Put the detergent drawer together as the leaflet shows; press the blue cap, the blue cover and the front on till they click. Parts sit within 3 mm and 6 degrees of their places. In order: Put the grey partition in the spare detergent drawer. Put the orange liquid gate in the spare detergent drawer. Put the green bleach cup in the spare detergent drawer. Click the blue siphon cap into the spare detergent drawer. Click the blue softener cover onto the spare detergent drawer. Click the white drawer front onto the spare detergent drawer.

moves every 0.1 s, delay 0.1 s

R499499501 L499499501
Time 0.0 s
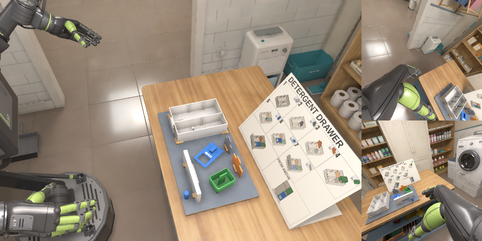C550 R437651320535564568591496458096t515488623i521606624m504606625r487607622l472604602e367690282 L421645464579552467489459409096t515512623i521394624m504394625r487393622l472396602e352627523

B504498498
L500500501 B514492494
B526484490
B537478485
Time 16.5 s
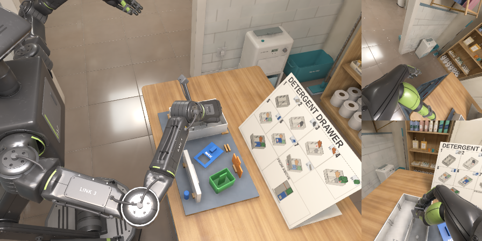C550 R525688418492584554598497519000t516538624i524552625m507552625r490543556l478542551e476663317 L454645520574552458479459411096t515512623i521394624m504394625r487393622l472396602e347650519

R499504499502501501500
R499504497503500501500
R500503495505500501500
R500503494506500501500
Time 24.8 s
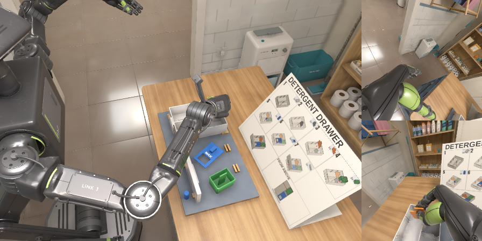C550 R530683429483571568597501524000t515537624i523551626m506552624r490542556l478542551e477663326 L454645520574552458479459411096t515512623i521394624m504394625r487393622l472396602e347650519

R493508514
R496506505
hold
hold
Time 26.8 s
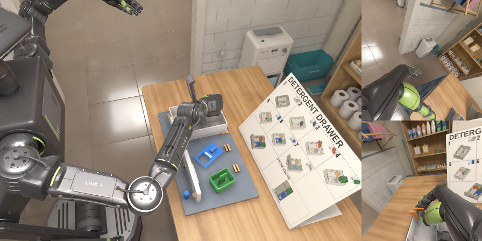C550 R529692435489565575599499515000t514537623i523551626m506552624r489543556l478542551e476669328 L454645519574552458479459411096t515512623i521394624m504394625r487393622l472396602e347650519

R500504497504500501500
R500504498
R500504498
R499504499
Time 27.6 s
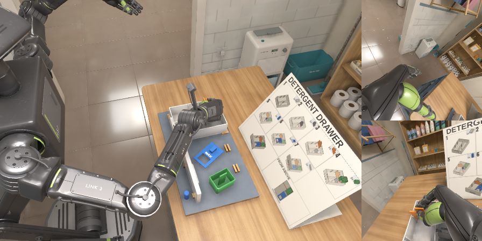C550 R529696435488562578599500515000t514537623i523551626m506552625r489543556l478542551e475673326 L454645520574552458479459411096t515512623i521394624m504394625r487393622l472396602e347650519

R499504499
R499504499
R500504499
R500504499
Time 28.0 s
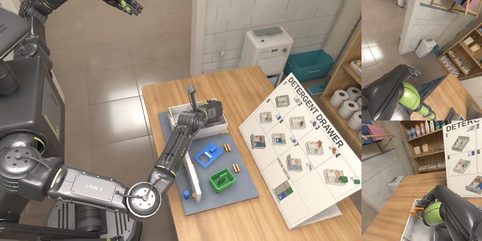C550 R529698435488562578599500515000t514537623i523551626m506552625r489543556l478542551e475674326 L454645520574552458479459411096t515512623i521394624m504394625r487393622l472396602e347650519

R499504499
R499504499
R499504499
R499504499
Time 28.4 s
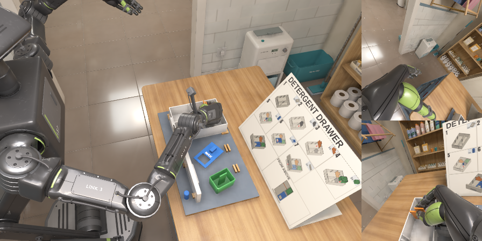C550 R529701435488562578599500515000t514537623i523551626m506552625r489543556l478542551e474676326 L454645520574552458479459411096t515512623i521394624m504394625r487393622l472396602e347650519

R500503499
hold
hold
R499498499t502513496i499493497
R499497499t501505498i500497499m500498499
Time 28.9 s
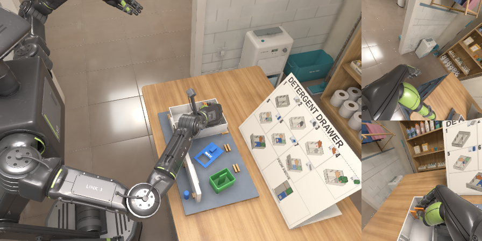C550 R529702435488562578599500515000t514537623i523551626m506552625r489543556l478542551e474676327 L454645520574552458479459411096t515512623i521394624m504394625r487393622l472396602e347650519

R500495499t500499500i500501500m500501500
R499491499t500497500i499503500m500503500
R499483498t500496500i500505500m500505500
R499477495499502500500t500486500i500517500m500515500r500499504l500499503
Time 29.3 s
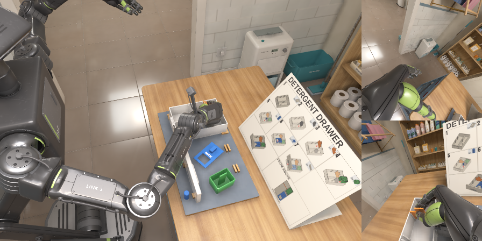C550 R529699435488562577599500515003t514535624i523553626m506554625r489543556l478542551e474676326 L454645520574552458479459411096t515512623i521394624m504394625r487393622l472396602e347650519

R500477482497508501500t500489501i500517500r500499503e502488488
R501481467496514501500t500494500i500512499r500498507l501498506e500489480
R502488456494519501500i500504499r500499504l501499504
R503494452493522501500t501501500l500500503
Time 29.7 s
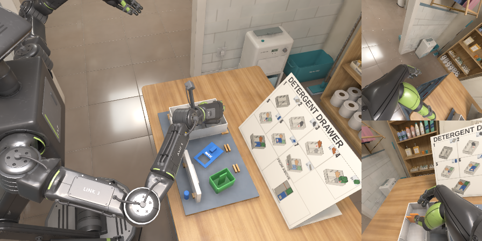C550 R530691425500566575600501499029t514524624i523569625m506568625r490541561l478540555e475671321 L454645520574552458479459411096t515512623i521394624m504394625r487393622l472396602e347650519

R503499451493523501500i500499500r500500502l500500502
R503500451493523502500e495496481
R504499451493523502500r500500502e496493483
R504499450493523503500r500500502l501500501e497492487
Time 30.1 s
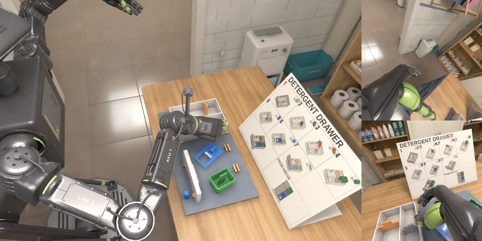C550 R532690403523573564594501465028t515525624i524568625m506568625r490541564l478540558e472670311 L454645520574552458479459411096t515512623i521394624m504394625r487393622l472396602e347650519

R504500450493523504500e497493488
R504500451493523504500r500500502
R504499451494523505500l500499501
R505499451494523505500
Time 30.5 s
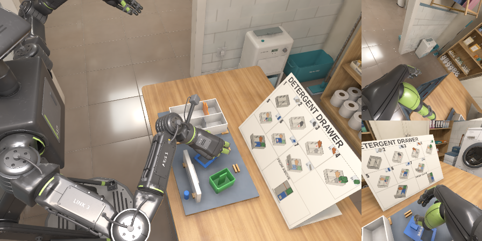C550 R534690381539580546576501434028t515525624i524568625m506568625r490541566l479540559e471667306 L454645519574552458479459411096t515512623i521394624m504394625r487393622l472396602e347650519

R505499453494522505500e499493494
R504501458495520505500e500493497
R503506469496515504500
R502509481498508502500
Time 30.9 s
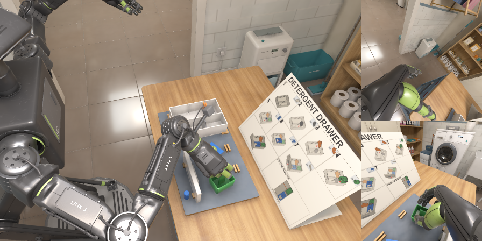C550 R536691361544586527551500414028t515525624i524568625m506568625r490541566l478539560e470665303 L454645520574552458479459411096t515512623i521394624m504394625r487393622l472396602e347650519

R500507491499504501500
hold
hold
hold
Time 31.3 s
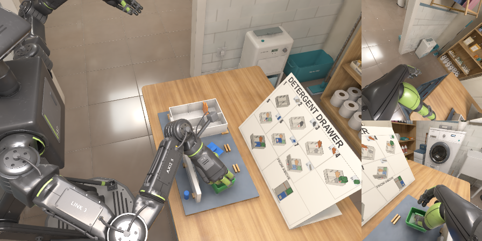C550 R537693357544587523547500412028t515525624i524568625m506568625r490541566l478539560e470666303 L454645520574552458479459411096t515512623i521394624m504394625r487393622l472396602e347650519

hold
R498503500t500505500i500496500m500496500
R496507500
R497511500m500496500
R499513499t500504500i500496500m500496500
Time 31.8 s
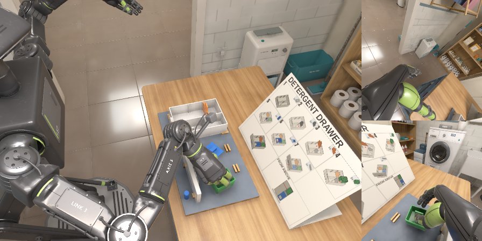C550 R536695358544587523547500412020t515529624i524565625m506565625r490541566l478539560e469667303 L454645520574552458479459411096t515512623i521394624m504394625r487393622l472396602e347650519

R499511499t500504500m500496500
R499507499i500496500m500496500
R499504499t500504500i500496500m500496500
R499501499t500504500i500496500m500496500
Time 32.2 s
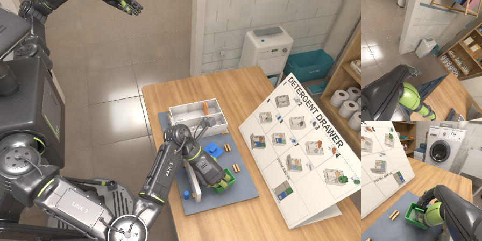C550 R536700358544587523547500412012t515533624i524561625m506560625r490541566l478539560e469669303 L454645520574552458479459411096t515512623i521394624m504394625r487393622l472396602e347650519

Rt500504500i500496500m500496500
Rt500504500i500496500m500496500
Rt499504500i500496500m500496500
Rt499504500i500496500m500495500
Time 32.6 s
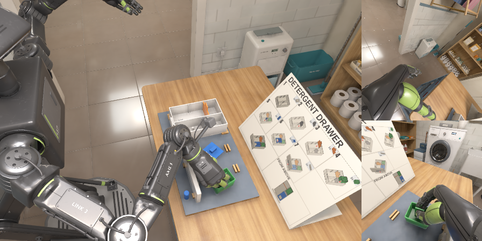C550 R536700358544587523547500412003t516538624i524556625m506556625r490541566l478539560e469669303 L454645520574552458479459411096t515512623i521394624m504394625r487393622l472396602e347650519

Rt499500500i500495500m500499500
Rt501506498i499498499m500498499r500500499
Rt501513495i499496498m499495497r500500497l501501498
Rt502519493i498494497m499493496
